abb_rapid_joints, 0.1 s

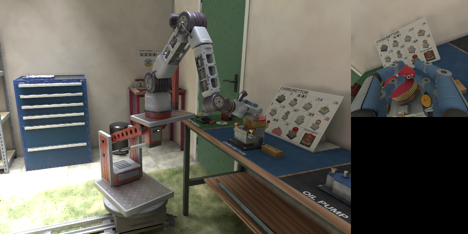R joints 5 41 119 93 75 -48, 811 196 191, 23 95 -23, 88 -30 -36, 20, tips 19 -18 147, 18 18 146, -18 18 147, -18 -18 147. Torso joints 414. Base. Camera 1515 -885 473, -75 62 -25, 63 77 1
MoveAbsJ [5.0,41.0,118.9,93.4,74.8,-47.5], vmax, fine, tool0;
g_MoveTo 19.8;
Set_thumb [18.6,-17.8,146.9];
Set_index [18.4,18.0,146.5];
Set_middle [-18.4,17.8,146.7];
Set_ring [-18.4,-17.9,146.8];
Set_torso [413.7];
Set_base [0.0,0.0,0.0];

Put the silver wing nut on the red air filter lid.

MoveAbsJ [2.7,37.6,112.3,78.1,67.9,-45.2], vmax, fine, tool0;
g_MoveTo 20.4;
Set_thumb [18.6,-17.1,146.9];
Set_index [18.4,18.4,146.5];
Set_middle [-18.4,17.4,147.0];
Set_ring [-18.4,-17.5,146.9];
Set_base [-0.1,-0.2,0.0];
